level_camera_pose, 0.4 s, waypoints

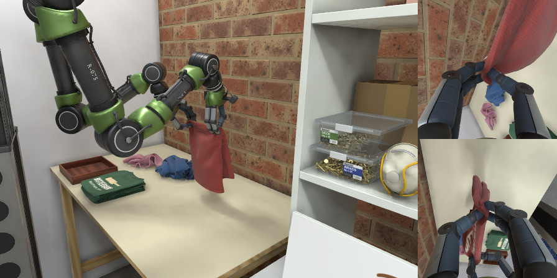R 24 261 1048, 0 100 0, -56 0 -83, 0, tips 0 -13 144, 12 3 146, -12 2 146. L -72 261 1163, 61 62 49, -31 75 -58, 1, tips 0 9 144, 12 -10 146, -12 -8 146. Base. Camera 587, 0 27 96, 100 0 0
R506565512500600500444500417000t500500500i500500500m500500500 L482565541561562549469575442001t500500500i500500500m500500500 B500500500

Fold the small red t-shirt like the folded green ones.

R515567519500600500445500417000t500529483i500476486m500476485 L491567548561563549469575442000t500471482i500523488m500524487
